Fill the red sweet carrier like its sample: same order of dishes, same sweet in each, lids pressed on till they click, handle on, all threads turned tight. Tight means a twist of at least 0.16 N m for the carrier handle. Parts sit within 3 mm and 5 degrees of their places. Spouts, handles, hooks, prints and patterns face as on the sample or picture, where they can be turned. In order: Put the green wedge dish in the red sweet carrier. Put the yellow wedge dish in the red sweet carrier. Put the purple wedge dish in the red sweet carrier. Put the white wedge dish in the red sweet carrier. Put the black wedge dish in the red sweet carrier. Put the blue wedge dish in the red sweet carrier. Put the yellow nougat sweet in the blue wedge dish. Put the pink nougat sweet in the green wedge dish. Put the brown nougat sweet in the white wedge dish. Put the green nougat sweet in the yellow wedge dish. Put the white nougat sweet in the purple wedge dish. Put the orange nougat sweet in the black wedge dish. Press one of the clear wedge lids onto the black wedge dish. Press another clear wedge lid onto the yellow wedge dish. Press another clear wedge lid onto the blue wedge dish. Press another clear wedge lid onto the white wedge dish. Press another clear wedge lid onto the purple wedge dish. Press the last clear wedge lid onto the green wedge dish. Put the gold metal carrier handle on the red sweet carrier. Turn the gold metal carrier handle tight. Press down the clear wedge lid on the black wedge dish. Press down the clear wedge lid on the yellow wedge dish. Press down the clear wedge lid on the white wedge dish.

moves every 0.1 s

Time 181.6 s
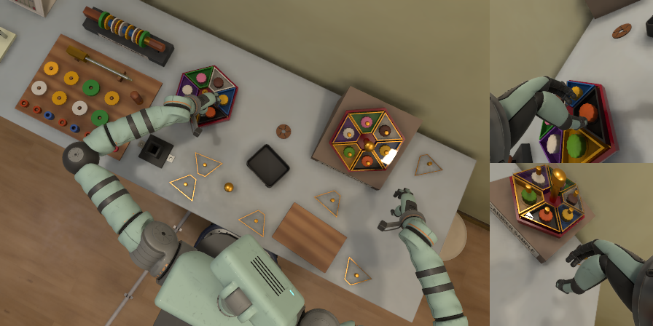C581 R618788266500600500537500593037t513515604i520563605m505564605e620728171 L473799345500600500429500429038t513486605i520435605m505437605e392749292

L500466499
L500477499t499499500
L500488499
hold
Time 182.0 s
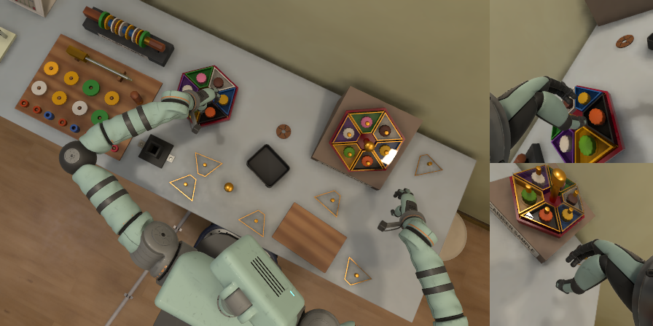C581 R618788266500600500537500593037t513515604i520563605m505564605e620728171 L474791345500600500429500429036t513485605i520436605m505437605e392744292

hold
L499498499
hold
Lt500502500i499497501m500503499
Lt500510501i497488502m499516490
Lt500519500i495480500m499523476
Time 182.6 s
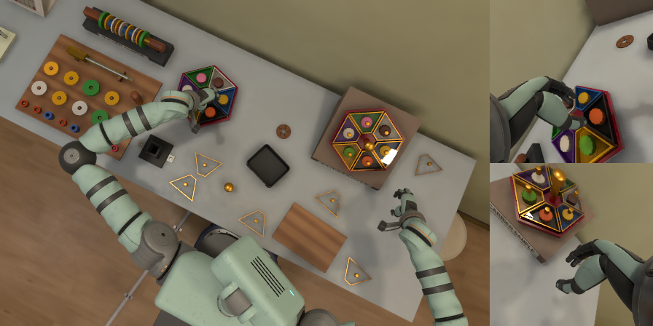C581 R618788266500600500537500593037t513515604i520563605m505564605e620728171 L474791345500600500429500429039t513488605i519431606m505442602e392744292

Lt500522499i494480498m500522463
Lt500516498m501510471
Li498494498m500503483
Li499498499m501501493
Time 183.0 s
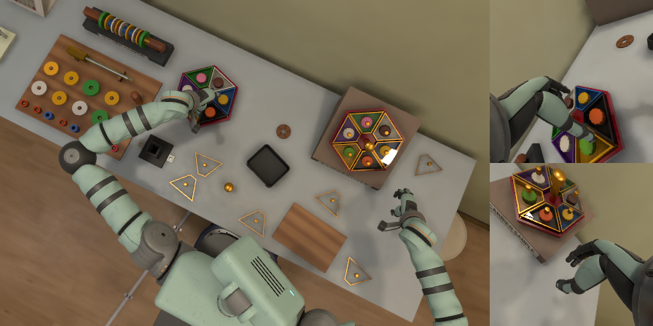C581 R618788266500600500537500593037t513515604i520563605m505564605e620728171 L474791345500600500429500429059t513509604i513412604m505463566e392744292

hold
Lt500495501i499505501
L502498494500502500500t500489501i499512501
L505498488500506500500t500485501i500517501
